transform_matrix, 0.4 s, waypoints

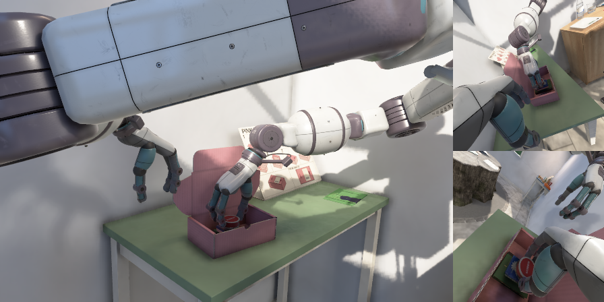R 596 -15 871, 13 -3 -99, 16 99 0, 43, tips 22 23 153, 31 89 155, 6 85 155. L 635 204 989, 0 0 -100, -13 99 0, 70, tips 21 -13 153, 30 -103 155, 6 -104 155. Base. Camera -67 669 1267, 69 -69 -21, -70 -71 3
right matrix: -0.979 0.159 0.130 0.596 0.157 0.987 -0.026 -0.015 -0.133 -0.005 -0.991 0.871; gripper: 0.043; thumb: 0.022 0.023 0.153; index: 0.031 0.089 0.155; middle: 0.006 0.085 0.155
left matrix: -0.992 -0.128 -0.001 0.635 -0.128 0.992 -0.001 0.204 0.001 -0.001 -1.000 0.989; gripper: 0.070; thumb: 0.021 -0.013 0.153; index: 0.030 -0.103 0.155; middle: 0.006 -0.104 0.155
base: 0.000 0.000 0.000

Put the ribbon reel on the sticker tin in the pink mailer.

right matrix: -0.978 0.160 0.135 0.596 0.158 0.987 -0.025 -0.016 -0.137 -0.003 -0.991 0.860; gripper: 0.028; thumb: 0.024 0.041 0.150; index: 0.030 0.075 0.152; middle: 0.006 0.081 0.154
left matrix: -0.992 -0.128 0.000 0.636 -0.128 0.992 -0.001 0.203 0.000 -0.001 -1.000 0.991; gripper: 0.071; index: 0.030 -0.104 0.155; middle: 0.006 -0.103 0.155
